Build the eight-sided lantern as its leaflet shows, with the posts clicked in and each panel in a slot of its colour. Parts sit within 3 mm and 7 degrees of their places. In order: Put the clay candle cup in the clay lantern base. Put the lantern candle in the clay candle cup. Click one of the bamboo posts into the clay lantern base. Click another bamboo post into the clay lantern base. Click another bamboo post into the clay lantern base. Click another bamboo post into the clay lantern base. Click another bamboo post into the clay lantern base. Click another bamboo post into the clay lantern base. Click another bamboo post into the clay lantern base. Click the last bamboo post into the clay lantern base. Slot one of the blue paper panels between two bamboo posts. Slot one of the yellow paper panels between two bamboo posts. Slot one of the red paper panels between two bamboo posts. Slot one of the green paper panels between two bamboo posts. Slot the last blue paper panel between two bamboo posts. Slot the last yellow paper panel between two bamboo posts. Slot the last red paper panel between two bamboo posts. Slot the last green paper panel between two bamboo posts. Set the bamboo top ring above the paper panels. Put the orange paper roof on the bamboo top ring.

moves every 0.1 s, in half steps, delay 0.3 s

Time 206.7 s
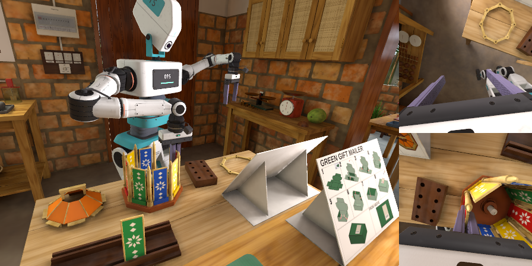C520 R481611437498600502413500450005e415538401 L553562568500600500447500415128e520501635

R498512501
R500508500
R500504500
hold
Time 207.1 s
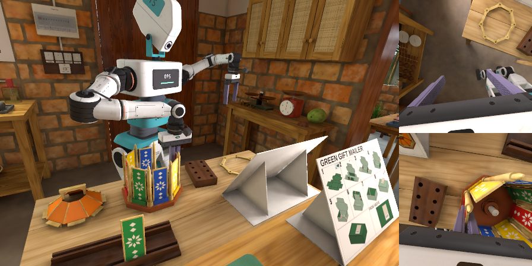C520 R480614438500600500413500450005e415540401 L553562568500600500447500415128e520501635

hold
R500500500
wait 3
R500500500500500500510
R500500500500500500507
hold
hold
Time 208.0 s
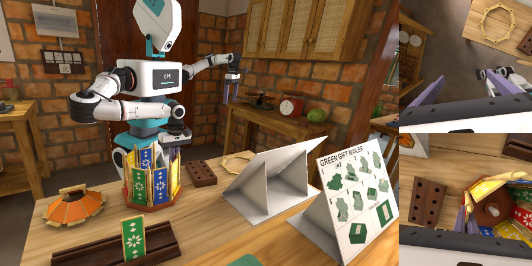C520 R480614438500600500413500450005e415540401 L553562568500600500447500415128e520501635

hold
hold
hold
hold
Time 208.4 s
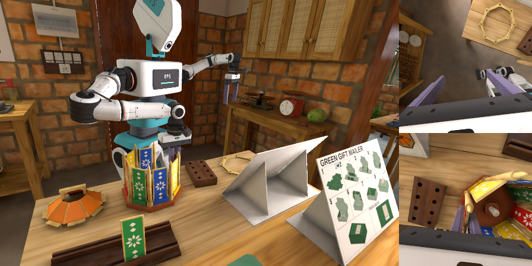C520 R480614438500600500413500450012e415540401 L553562568500600500447500415128e520501635

R500500500500500500521
R500494500
R500476500
R500454500
R500428500
R500408500
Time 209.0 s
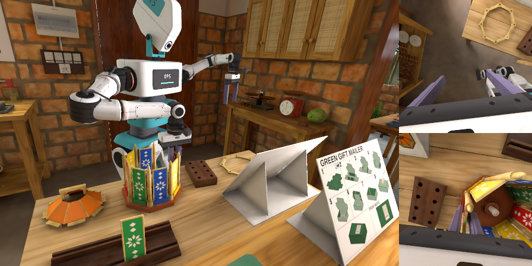C520 R480611438500600500413500450033e415539401 L553562568500600500447500415128e520501635

R499398498
R500398494501496502500
R497404478501488502500
R492416458500482500500
